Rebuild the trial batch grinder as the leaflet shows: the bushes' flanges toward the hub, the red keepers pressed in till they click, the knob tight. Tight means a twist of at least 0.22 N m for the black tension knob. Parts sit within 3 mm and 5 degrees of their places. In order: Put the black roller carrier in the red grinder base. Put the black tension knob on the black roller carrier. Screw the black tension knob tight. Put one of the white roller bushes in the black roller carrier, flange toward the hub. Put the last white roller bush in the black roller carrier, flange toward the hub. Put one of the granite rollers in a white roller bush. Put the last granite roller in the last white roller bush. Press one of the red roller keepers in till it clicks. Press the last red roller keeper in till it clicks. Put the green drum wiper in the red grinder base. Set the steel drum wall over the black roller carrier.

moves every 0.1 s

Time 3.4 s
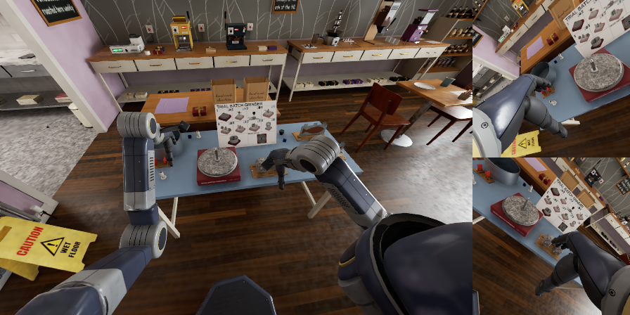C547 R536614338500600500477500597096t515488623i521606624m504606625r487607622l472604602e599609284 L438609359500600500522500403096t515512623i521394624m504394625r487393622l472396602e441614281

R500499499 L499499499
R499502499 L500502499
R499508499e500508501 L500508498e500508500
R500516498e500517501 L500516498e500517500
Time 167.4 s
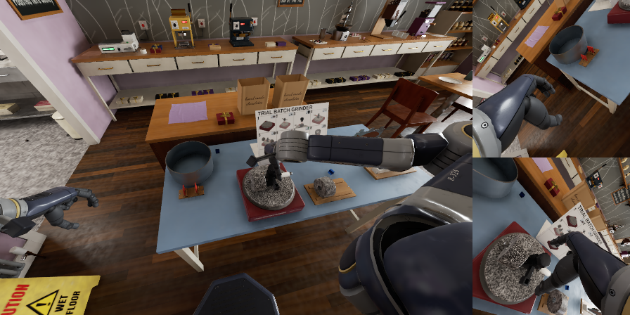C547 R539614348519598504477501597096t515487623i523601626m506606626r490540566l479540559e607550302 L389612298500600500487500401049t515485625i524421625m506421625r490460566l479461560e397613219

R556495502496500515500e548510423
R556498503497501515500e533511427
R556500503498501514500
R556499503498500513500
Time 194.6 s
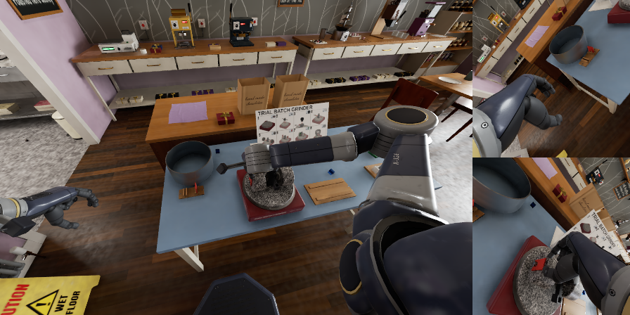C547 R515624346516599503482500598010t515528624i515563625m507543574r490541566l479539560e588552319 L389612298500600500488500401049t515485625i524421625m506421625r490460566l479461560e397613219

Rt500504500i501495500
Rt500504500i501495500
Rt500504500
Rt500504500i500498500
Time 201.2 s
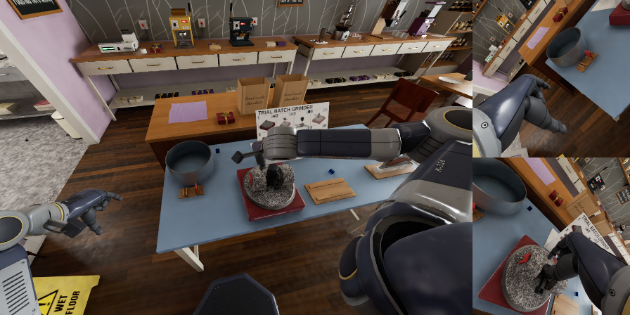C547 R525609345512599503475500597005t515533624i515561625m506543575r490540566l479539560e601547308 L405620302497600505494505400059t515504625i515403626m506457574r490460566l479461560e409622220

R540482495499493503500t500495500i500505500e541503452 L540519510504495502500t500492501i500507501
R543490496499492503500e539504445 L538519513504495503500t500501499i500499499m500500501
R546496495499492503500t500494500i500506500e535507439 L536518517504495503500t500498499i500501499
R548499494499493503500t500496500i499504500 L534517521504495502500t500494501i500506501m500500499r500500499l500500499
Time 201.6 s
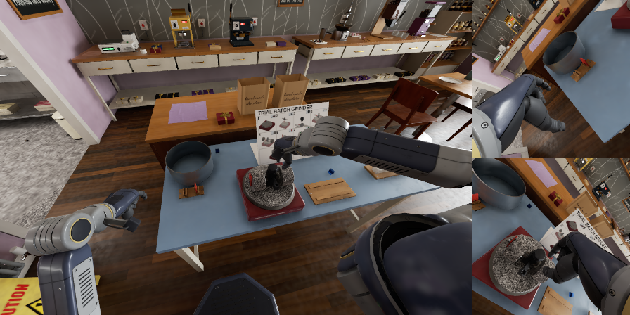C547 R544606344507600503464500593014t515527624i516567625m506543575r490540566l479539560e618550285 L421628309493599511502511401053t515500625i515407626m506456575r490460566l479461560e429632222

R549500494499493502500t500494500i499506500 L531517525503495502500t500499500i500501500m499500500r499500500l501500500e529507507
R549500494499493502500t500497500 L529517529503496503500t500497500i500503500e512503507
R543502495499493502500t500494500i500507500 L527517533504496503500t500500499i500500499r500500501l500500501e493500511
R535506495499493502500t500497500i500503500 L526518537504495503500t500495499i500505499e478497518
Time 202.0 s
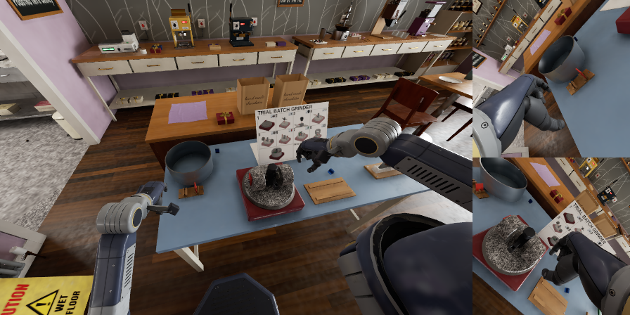C547 R564606342503600502454499589023t515521624i515573625m506543575r490540566l479539560e625555260 L434636323488598515508516402048t515496625i515410626m506456574r490460566l479461560e435633226

R529511496498493502500t500493500i500506500 L525517539504495503500t500498500i500502500m501500500e472494526
R524513497498493502500t500496500i500503500 L525517539504495503500t500486500i500513500m501500497r500500498l500499498e475491534
R517511497499494502500t500495500i500505500 L526517539504495503500t500495500i500505500m501500500r499500500l501500500
R510506497 L526516539504495503500t500494500i500504500m500500501r500500501
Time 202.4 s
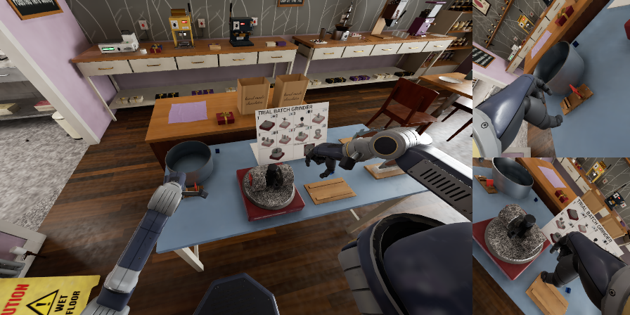C547 R573612341500600500446499584031t515516624i515578625m506543575r490540566l479539560e625563252 L446644341482597518514521403034t515487625i515419626m507456573r490460565l479461559e424630240

R504502498500498500500i500502500 L524515536504495502500t500498500i500504500r500500501l500500501
L521515532505495502500
L512514519t500497500i500505500
L503512507502498501500t500500499i500502500
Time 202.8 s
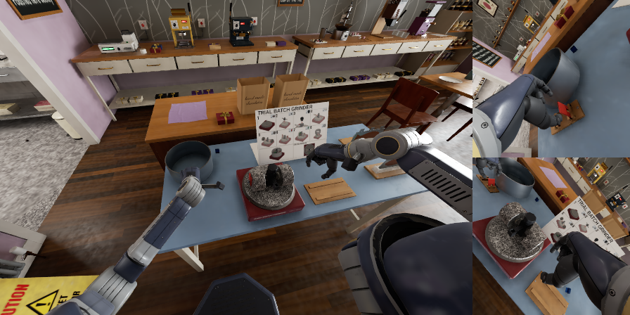C547 R574612341500600500445500584032t515515624i515579625m506543575r490540566l479539560e625564251 L453651352478595521519525405029t515484625i515424626m506456575r490460566l478461560e423627253

L498506501t500493499i500508499m500500498r500500499l501500499
Lt500498500i500500499m500500499r500500499l501500500
L498499499i500498500r500500501
Lm500500501r500500501
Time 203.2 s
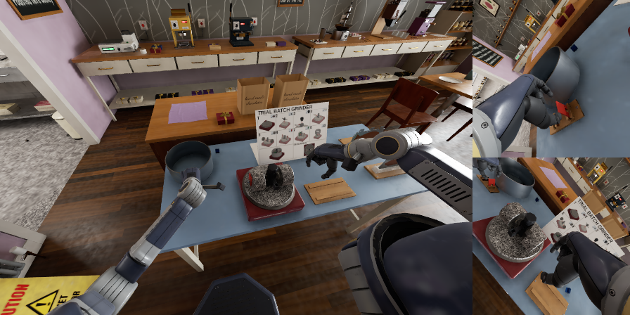C547 R574612341500600500445500584032t515515624i515579625m506543575r490540566l479539560e625564251 L453652352477595521519526405026t515482624i515425625m506456573r490460566l479461560e424627254

hold
hold
R498499498 L498499499
L497499499
R498499498 L497500499
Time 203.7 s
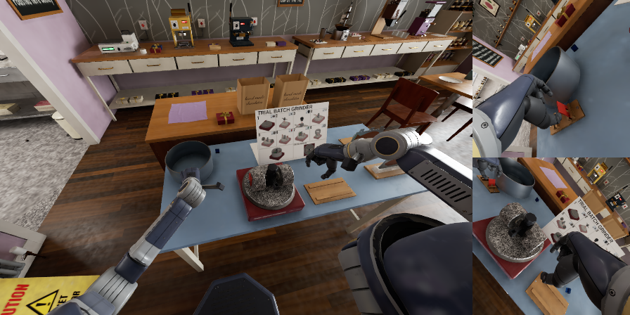C547 R574612341500600500445500584032t515515624i515579625m506543575r490540566l479539560e625564251 L452652352477595522519526405027t515482624i515424625m506456574r490460566l479461560e424627253

hold
hold
L500505499500499499500
L501511499e500501499
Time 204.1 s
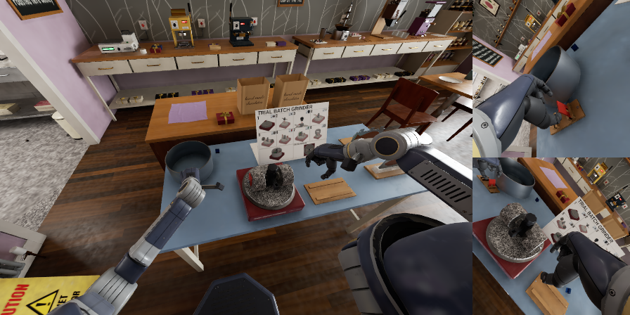C547 R573612341500600500445500584032t515515624i515579625m506543575r490540566l479539560e625564251 L452653352478595521520526405027t515482624i515424625m506456574r490460566l479461560e424627253

L501513498e500501498
L499512498
R499499499 L499507499
L499502499
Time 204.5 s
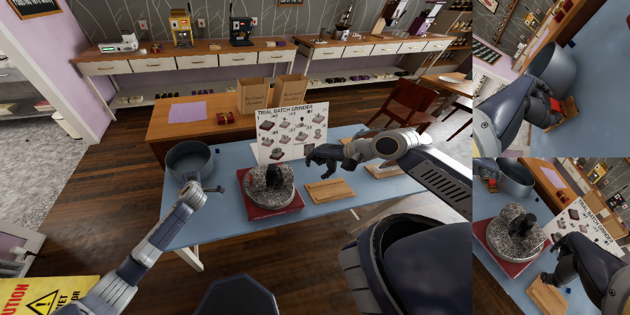C547 R573612341500600500445500584032t515515624i515579625m506543575r490540566l479539560e625564251 L453658352478595521520526406027t515482624i515424625m506456574r490460566l479461560e424628252

hold
Lt500495500i500504500
Lt500494500i500505500
Li500505500
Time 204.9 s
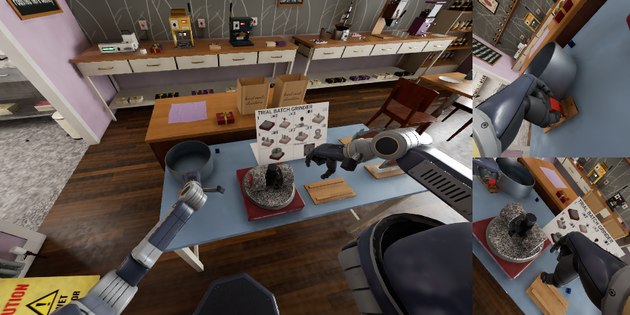C547 R573612341500600500445500584032t515515624i515579625m506543575r490540566l479539560e625564251 L453658352478595521520526406020t515478624i515428625m506456574r490460566l479461560e424628252

Lt500495500i500505500
Lt500496500i500505500
Lt500500499i500501500
Lt500494498i500507498m500500499r500500499l500500499
Lt501487497i502513496m500500497r500500497l500500497
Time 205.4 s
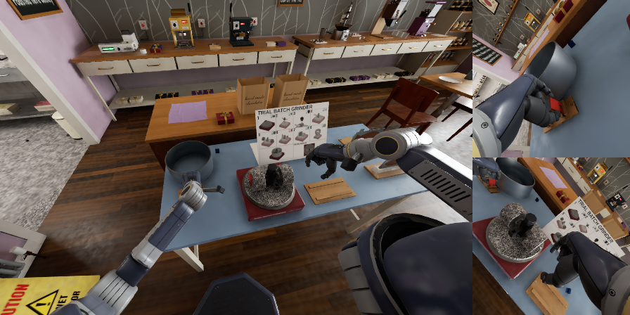C547 R573612341500600500445500584032t515515624i515579625m506543575r490540566l479539560e625564251 L453658352478595521520526406017t515476624i515431625m506456574r490460566l479461560e424628252

Lt501483496i502517495
Li502515496m500500497r500500497l501500497
Lt502483496m500500497r500500497
Lm500500497r500500497l501499498
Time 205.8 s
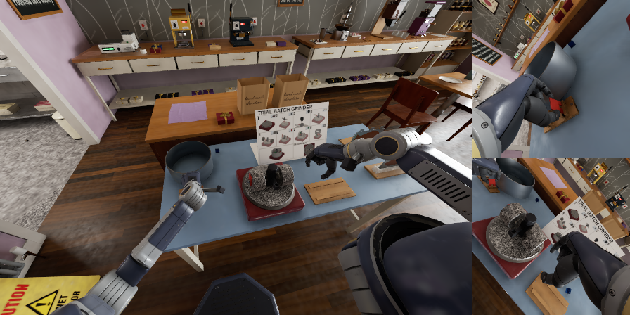C547 R573612341500600500445500584032t515515624i515579625m506543575r490540566l479539560e625564251 L453658352478595521520526406015t515475624i515433625m507456570r490460562l479461556e424628252

Lm500500497r500500497l500500498
L499499499
L499494499t501484496m500500497r500499497l500500498
L500488498
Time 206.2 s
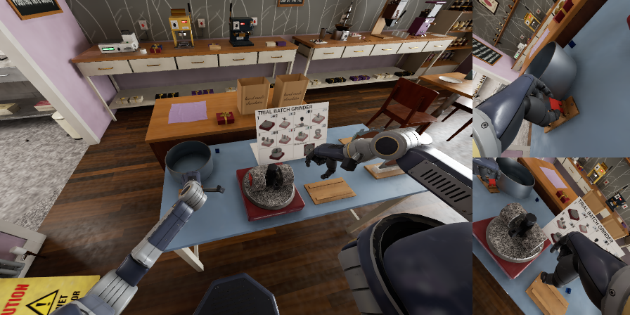C547 R573612341500600500445500584032t515515624i515579625m506543575r490540566l479539560e625564251 L452657352478595521520526406015t515474624i515432625m507456567r490460559l479460554e424628252

L504477492m500500497r500499498l500499498
L509467486500501501500
L513462479500503501500m500499498r499499499e498498505
L516460474500503501500e498497506
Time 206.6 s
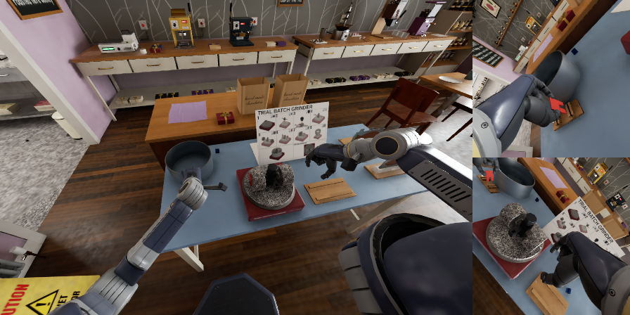C547 R573612341500600500445500584032t515515624i515579625m506543575r490540566l479539560e625564251 L456644347478595522518526405015t515474624i515432625m507456563r490459557l478460552e424627253

L516460473500503501500r500499499l500499499
L517460473499503501500
L517460473499503501500
L517460473500503502500
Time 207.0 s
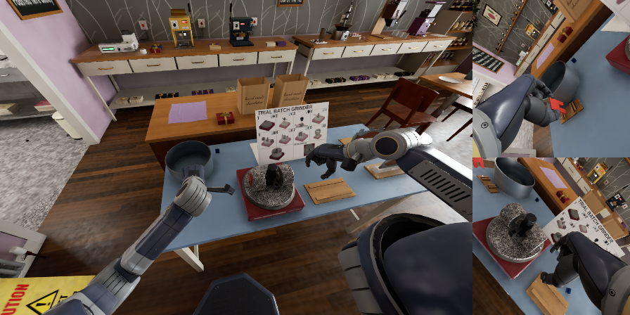C547 R573612341500600500445500584032t515515624i515579625m506543575r490540566l479539560e625564251 L464626336477595523513526404016t515474624i515432625m507455563r490458556l478459551e425625259

L516460473500503502500e505486531
L516462474499503501500e507483535
L513470480499503501500
L509479486e517495515
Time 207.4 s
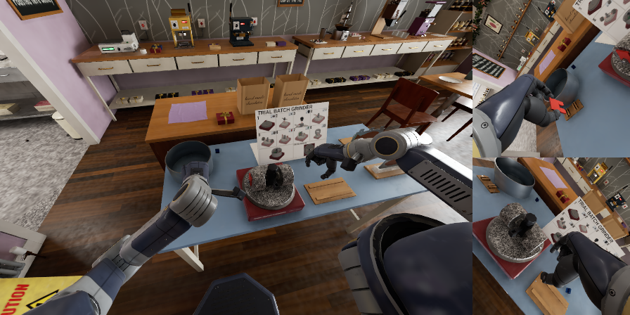C547 R573612341500600500445500584032t515515624i515579625m506543575r490540566l479539560e625564251 L471611325476594524508527404016t515474624i515432625m507455563r490458556l478459551e428619271

L508482489500501500500e534509499
L507483489500501500500e551520484
L506485488500501501500e555519479
L506486487500502501500e553512479
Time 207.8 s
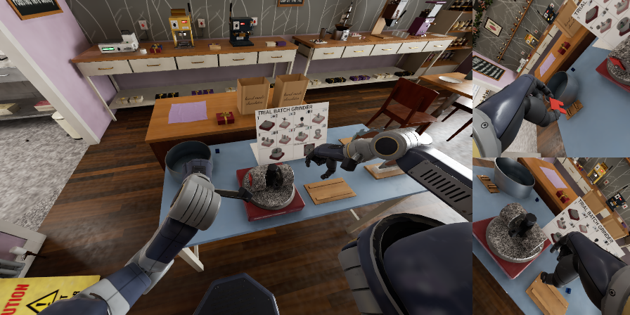C547 R573612341500600500445500584032t515515624i515579625m506543575r490540566l479539560e625564251 L475603321477594524506526404016t515474624i515432625m507455563r490458556l478459551e447625267

L507485485500502501500e551506480
L508484484500502501500e548501482
L506495488500502501500e532502480
L502508494500502501500e508507479
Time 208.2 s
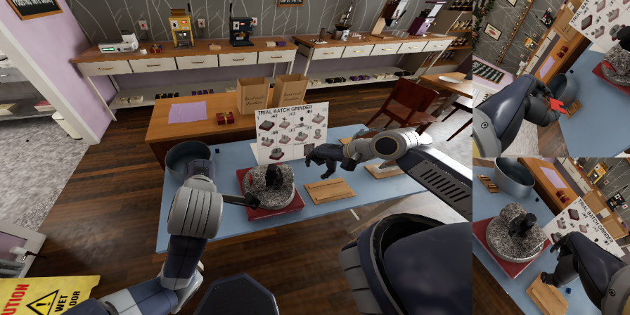C547 R573612341500600500445500584032t515515624i515579625m506543575r490540566l479539560e625564251 L478598315477594525502526403016t515474624i515432625m507455563r490458556l478459551e466627259

L499510498
L499504499
hold
hold
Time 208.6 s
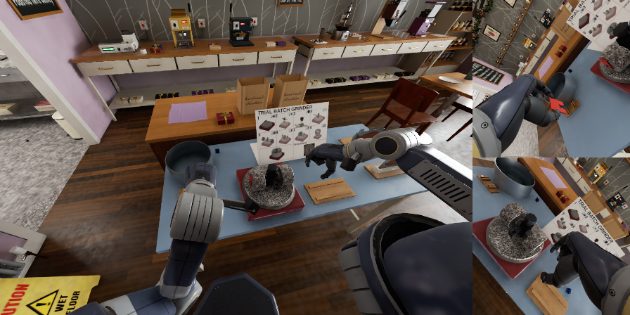C547 R573612341500600500445500584032t515515624i515579625m506543575r490540566l479539560e625564251 L478601315476594525501526403016t515474624i515432625m507455563r490458556l478459551e465628255

hold
hold
hold
L499500498
hold
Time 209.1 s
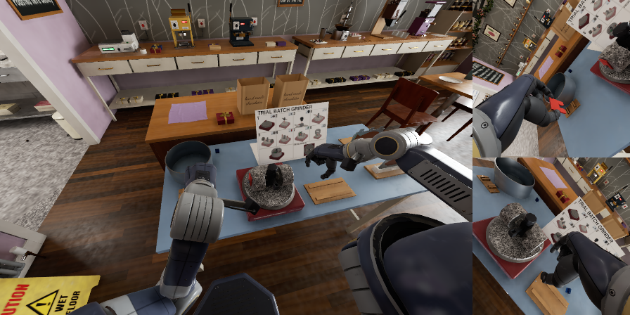C547 R573612341500600500445500584032t515515624i515579625m506543575r490540566l479539560e625564251 L478601315476594525501526403016t515474624i515432625m507455563r490458556l478459551e465628255

hold
hold
B500498501
B501492502
B501485504
